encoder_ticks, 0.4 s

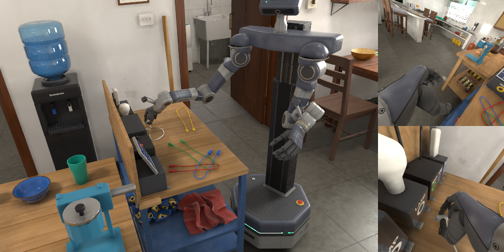R joints 45 44 -45 65 -12 -89 113, 555 -519 37, 38 -16 -91, -38 -92 0, 0, tips 9 35 107, 20 54 110, 7 45 62, -10 44 56, -22 42 51. L joints 95 -12 -57 127 32 -73 25, 453 271 149, 58 -58 -57, -71 -70 0, 60, tips 15 -9 125, 21 -84 126, 4 -85 125, -12 -85 122, -28 -87 109. Torso joints 563. Base. Camera 1393 815 815, -58 -67 -46, -73 68 -6
2560,2553,1538,2789,1906,1038,3338,0,9,35,107,20,54,110,7,45,62,-10,44,56,-22,42,51,3134,1916,1404,3488,2415,1219,2333,60,15,-9,125,21,-84,126,4,-85,125,-12,-85,122,-28,-87,109,563,0,0,2048

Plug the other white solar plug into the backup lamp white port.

2588,2484,1520,2824,1866,1078,3357,0,14,49,101,22,41,101,7,45,62,-11,43,55,-21,42,51,3134,1917,1403,3487,2415,1219,2333,60,15,-9,125,21,-85,126,4,-84,125,-12,-86,122,-27,-86,109,563,0,0,2048
